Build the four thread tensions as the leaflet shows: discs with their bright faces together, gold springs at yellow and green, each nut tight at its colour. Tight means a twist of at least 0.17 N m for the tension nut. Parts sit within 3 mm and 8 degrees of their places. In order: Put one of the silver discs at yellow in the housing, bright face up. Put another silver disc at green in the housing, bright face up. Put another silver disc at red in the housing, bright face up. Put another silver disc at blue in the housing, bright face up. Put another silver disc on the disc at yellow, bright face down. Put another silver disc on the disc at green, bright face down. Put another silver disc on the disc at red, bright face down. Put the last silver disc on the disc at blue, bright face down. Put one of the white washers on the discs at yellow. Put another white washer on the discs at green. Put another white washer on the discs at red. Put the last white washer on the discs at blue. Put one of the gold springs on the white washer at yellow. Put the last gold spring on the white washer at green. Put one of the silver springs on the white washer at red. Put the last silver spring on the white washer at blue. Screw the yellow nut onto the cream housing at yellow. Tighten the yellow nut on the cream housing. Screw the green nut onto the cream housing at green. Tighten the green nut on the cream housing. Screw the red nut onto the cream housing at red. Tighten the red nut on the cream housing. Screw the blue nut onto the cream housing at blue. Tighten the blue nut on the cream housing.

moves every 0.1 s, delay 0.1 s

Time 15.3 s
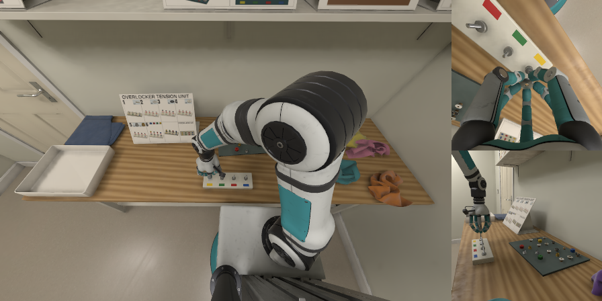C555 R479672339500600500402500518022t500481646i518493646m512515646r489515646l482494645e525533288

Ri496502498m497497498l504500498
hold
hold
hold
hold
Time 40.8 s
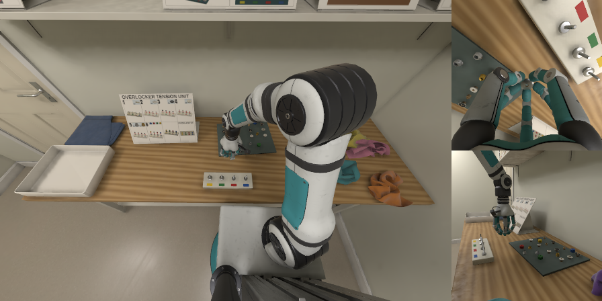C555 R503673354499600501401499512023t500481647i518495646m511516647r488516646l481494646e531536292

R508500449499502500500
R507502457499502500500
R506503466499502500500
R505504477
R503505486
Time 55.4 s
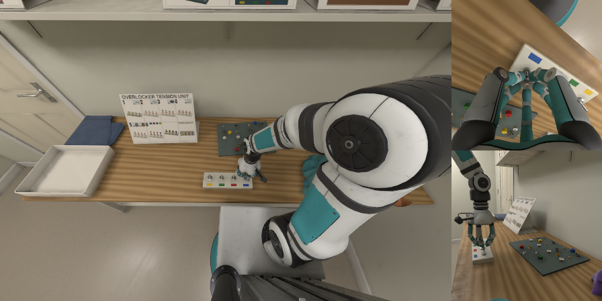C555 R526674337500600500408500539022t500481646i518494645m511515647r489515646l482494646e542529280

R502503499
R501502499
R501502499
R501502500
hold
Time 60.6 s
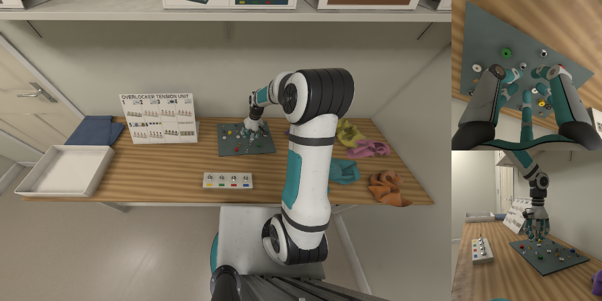C555 R533673401500600499407500538035t500475647i524492647m515521647r485521647l476493647e540551318

R509500548
R508501541
R507502533
R505503523
R503504514
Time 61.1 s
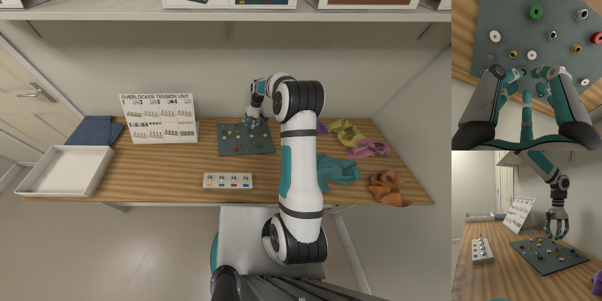C555 R536674423500600499407500538035t500475647i524492647m515521647r485521647l476493647e541565331

R502503506
R501502501
hold
hold
hold
hold
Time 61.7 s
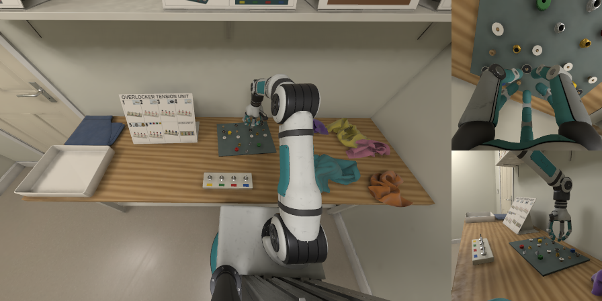C555 R536675424500600500407500538035t500475647i524492647m515521647r485521647l476493647e541567332

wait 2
R501503499
R501508499
R501514499
R501519499
R501523499
R501522499
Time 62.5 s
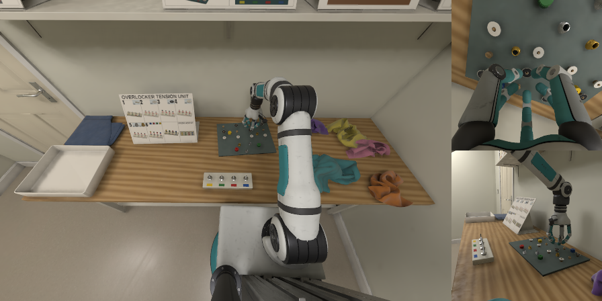C555 R536683424500600500407500538035t500475647i524492647m515521647r485521647l476493647e541571335

R501516499
R501511499
R500506499
R500502499
hold
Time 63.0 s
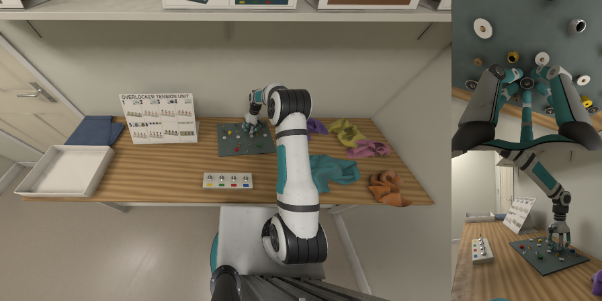C555 R536691424500600500407500538035t500475647i524492647m515521647r485521647l476493647e540574337

Rt500502500i498501500m499498500r501498500l502500500
R501499499t500505500i494502500m497496500r503495500l505501500
Rt500505500
Rt500501499i498500499m499499499r501499499l501501499
Rt500504498i494502497m496495497r503495497l505502497
Rt500501500i498500500m499499500r501499500l501501500
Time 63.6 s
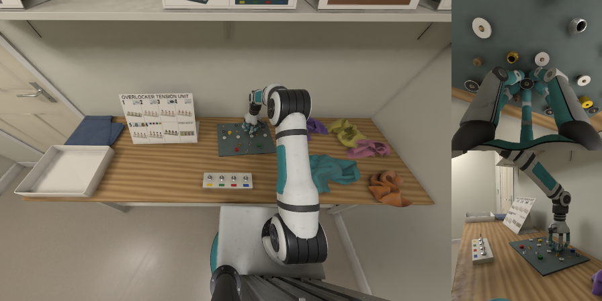C555 R536691424500600500407500538026t500479646i520494647m513517646r488517646l480494646e540574337

Ri498501499m499499499r501498499l502500499
Rt500501499i496501498m498498499r502497498l503501499
hold
R501497499
R501496499m499499499r502498499
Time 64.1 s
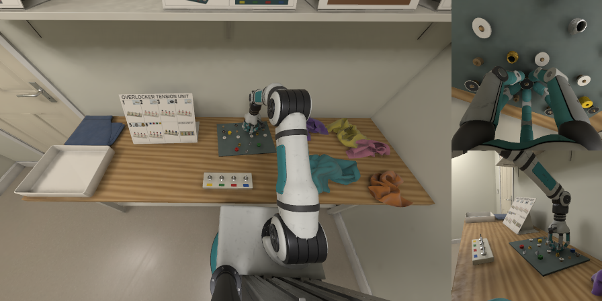C555 R536690424500600500407500538023t500480645i518494646m511516645r489515645l481494646e540574337

R501494499
R501492499
R501491499i497501499
R501491499t500501500
R501494499
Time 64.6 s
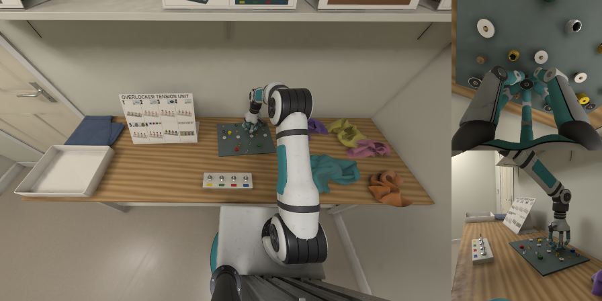C555 R536687424500600500407500538023t500480645i518494646m511516645r489516646l481494646e541572336

hold
hold
R500495499r501497499
R500489498l503501498
R499480496m500498500
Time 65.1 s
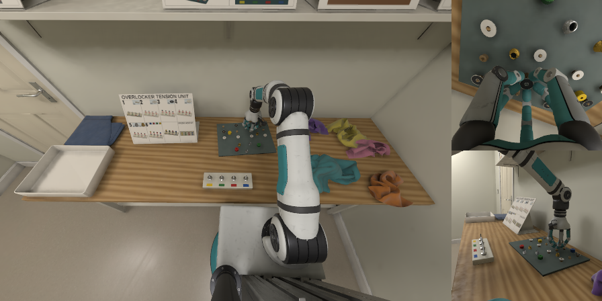C555 R536684424500600500407500538023t500480646i518494646m511516645r488515646l481494646e541570335

R497473493
R491472486
R485478477m499499499r502498499l503501499
R479487468
R475494462
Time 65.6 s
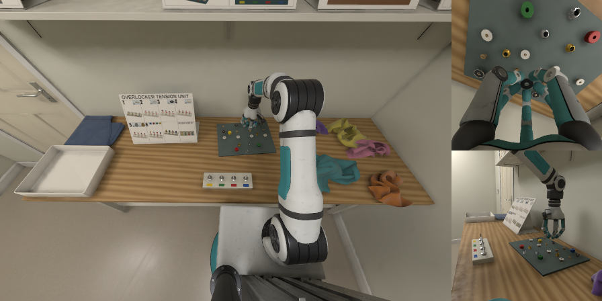C555 R529673414500600500407500538023t500480646i518494646m512516646r489515646l481494646e538559326

R471498458
R471499457
R471499457
R471499457i496501498
R471499456
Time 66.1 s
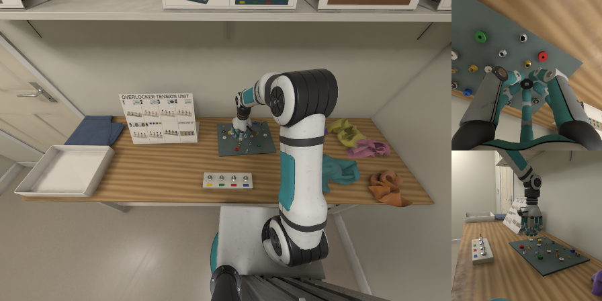C555 R513673391500600501407500538023t500480646i518494646m512516645r489516646l482494646e532547312

R471498456
R471498457
R471499457
R471499457
R470499457
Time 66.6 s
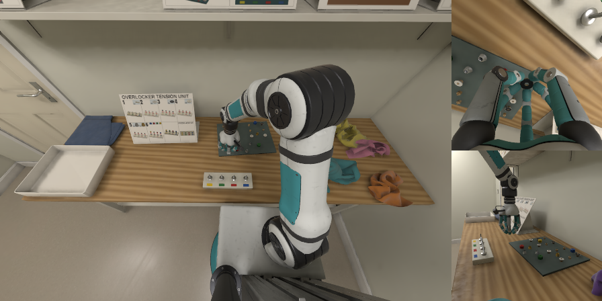C555 R497673367500600501407500538023t500480646i518494646m512516645r489516646l481494646e527540299

R471499457
R471499457
R472500458i497502498
R473500460
R477501466r501497499
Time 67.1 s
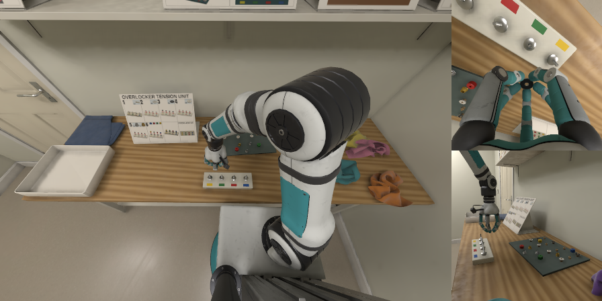C555 R481673344500600500407500538023t500480646i518494646m512516645r489516646l481494646e524536288

R482503473
R489505482i496501499
R494505489
R497504495r502497498
R500502498m499499500
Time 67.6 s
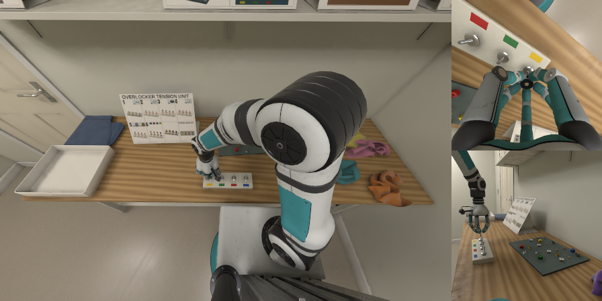C555 R478672338500600500408500539023t500480646i518494646m512516645r488515646l481494646e524533288

hold
Ri496501498r502498499
hold
hold
R500501499
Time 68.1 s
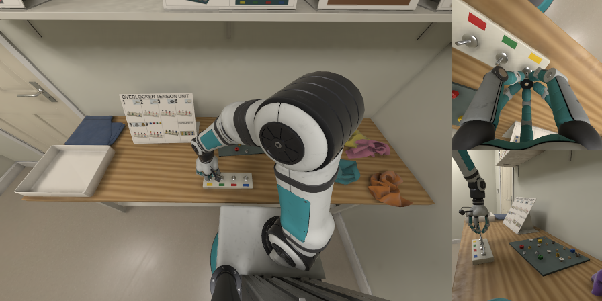C556 R478673338500600500408500539023t500480646i518494646m512516646r489516646l481494646e524533288

R500503499
R501504500
R501503500
R501502499
R501502499
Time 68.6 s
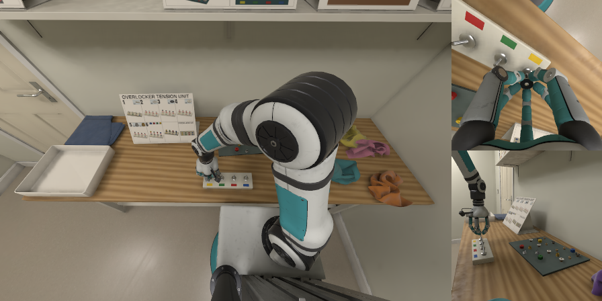C555 R474678335500600500407500538023t500480646i518494646m512516646r489516646l481494646e520537287

R501502499
R501502499
hold
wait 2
R501500500
R501502500
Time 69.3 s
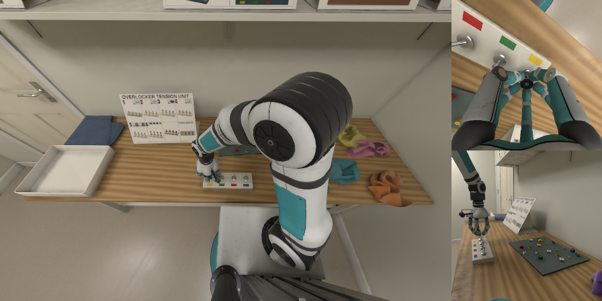C556 R478676338500600500408500539023t500480646i518494646m512516646r489516646l481494646e523535290

R501506500
R501509499
R501511499
R501511499r501497498
R501508500
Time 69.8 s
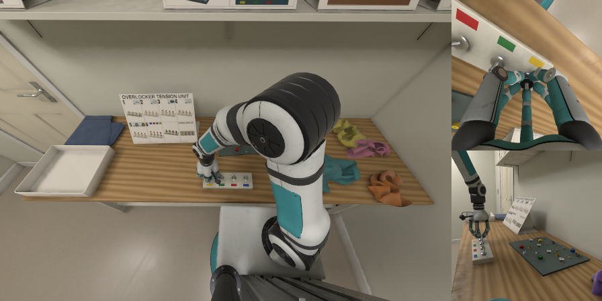C556 R478680338500600500408500539023t500480646i518494646m512516646r489516646l481494646e520537293

R501504500i497500498r501498499l502501499
Ri499500500m500499500r501500500l501500500
Rt500499500i501500500m500501500r500501500l499500500
Rm501501500
Rt500498500i501500500r499501500l499500500
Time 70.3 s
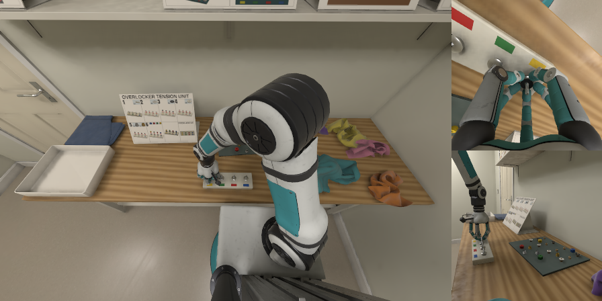C555 R475685335500600500407500538025t500479646i519494647m512516646r488516646l481494646e516540291

Ri501500500m501501500r499501500l499499500
Rt500497500i503499500m502503500r498502500l497499500
Ri504499500r498503500
Rl497499500
Rt500499501m501502501r499502501
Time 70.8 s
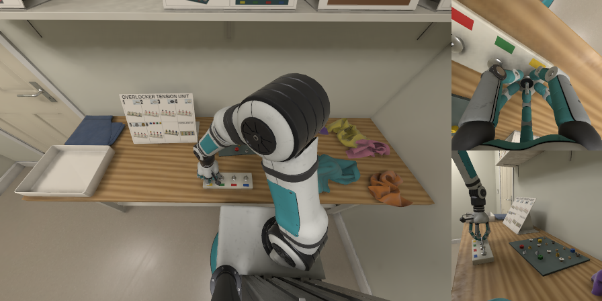C555 R475685335500600500407500538031t500476646i522493646m514519646r486519646l478493646e516540291

Rt500499501l498500501
hold
hold
R501495499
R501489499
R501482499
